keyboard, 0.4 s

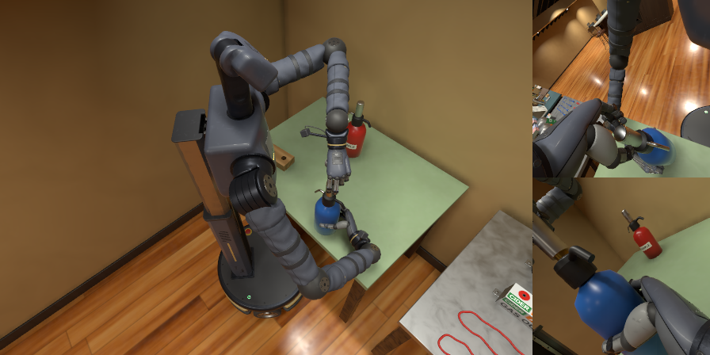R 145 1072 619, -89 17 42, 42 -8 91, 94, tips 15 -5 124, 21 108 123, 4 100 126, -12 98 122, -27 97 106. L 145 868 620, 0 100 0, 2 0 100, 39, tips 15 -20 124, 24 -74 125, 6 -74 125, -10 -41 64, -22 -40 58. Base. Camera 1933, -7 79 61, 100 9 0

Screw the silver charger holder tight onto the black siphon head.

R> x15 L> q38 x1 ring 0 1 1 little 1 0 1
